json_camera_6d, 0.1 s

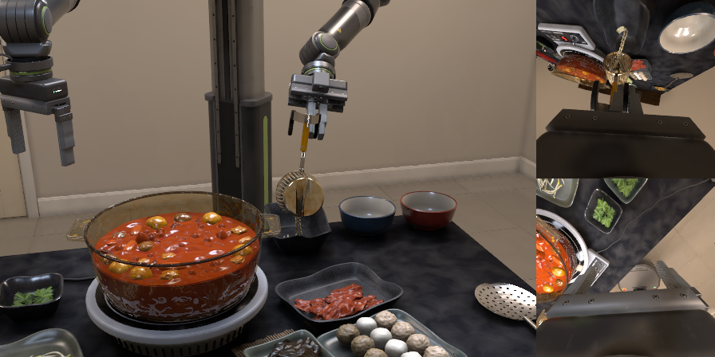R -368 -44 1044, 1 94 35, -84 -18 51, 110. L 91 -89 1216, -7 83 -55, 99 13 6, 8. Camera 546, -1 -94 -35
{"right": {"position": [-0.368, -0.044, 1.044], "rotation": [-0.540, 0.301, -0.786, -0.842, -0.182, 0.508], "gripper": 0.110}, "left": {"position": [0.091, -0.089, 1.216], "rotation": [-0.124, 0.539, 0.833, 0.990, 0.129, 0.064], "gripper": 0.008}}

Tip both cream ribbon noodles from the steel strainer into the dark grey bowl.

{"right": {"position": [-0.368, -0.044, 1.045], "rotation": [-0.540, 0.301, -0.786, -0.842, -0.182, 0.508], "gripper": 0.110}, "left": {"position": [0.090, -0.085, 1.231], "rotation": [-0.112, 0.619, 0.777, 0.992, 0.121, 0.046], "gripper": 0.000}}
